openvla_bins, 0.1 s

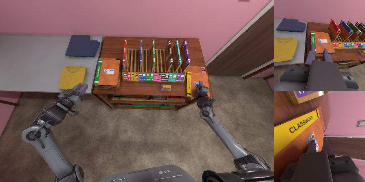R 516 -57 815, 27 -70 66, 10 -66 -75, 27. L -317 -28 584, 22 -66 72, 97 22 -9, 28. Base. Camera 789, 0 -36 -93

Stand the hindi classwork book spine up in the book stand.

127 130 121 128 128 128 75 128 128 128 128 128 128 75 128 128 128
